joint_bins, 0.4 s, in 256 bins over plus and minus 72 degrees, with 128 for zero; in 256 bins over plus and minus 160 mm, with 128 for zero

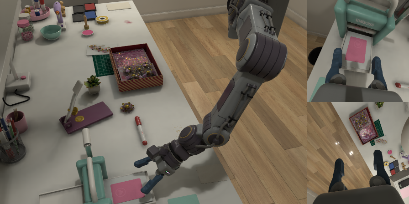R joints 164 26 56 100 69 -62 59, 333 -142 489, 11 19 -98, 96 22 15, 72. L joints 22 100 87 97 -29 16 108, 272 590 95, 70 34 -63, 44 -90 0, 72. Torso joints 574. Base. Camera 151 1044 775, 15 -74 -66, -98 -19 0

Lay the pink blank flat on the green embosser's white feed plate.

128 127 128 127 128 127 127 255 119 141 126 143 115 130 126 255 126 128 128 128
